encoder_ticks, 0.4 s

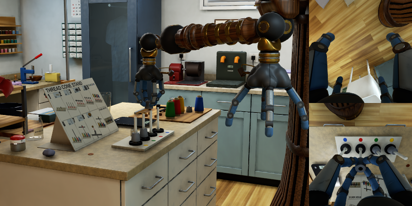R joints 14 79 -87 94 79 -94 47, 635 98 1032, 0 0 -100, 84 54 0, 28, tips 0 -23 178, 23 0 178, 0 26 178, -25 0 178. L joints 27 84 86 119 -87 -96 -56, 150 747 1098, 0 0 -100, 0 -100 0, 195, tips 0 110 179, 110 0 179, 0 -110 179, -110 0 179. Torso joints 404. Base. Camera 248 2052 1376, 18 -97 -17, -98 -18 0
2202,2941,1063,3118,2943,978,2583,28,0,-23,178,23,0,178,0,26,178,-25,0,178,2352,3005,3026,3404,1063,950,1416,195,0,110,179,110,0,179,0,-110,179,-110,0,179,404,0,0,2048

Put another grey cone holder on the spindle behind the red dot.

2203,2926,1053,3128,2928,984,2593,14,0,-11,173,7,0,170,0,9,169,-9,-1,169,2352,3005,3026,3404,1063,950,1417,195,0,110,179,110,0,179,0,-110,179,-110,0,179,405,0,0,2048
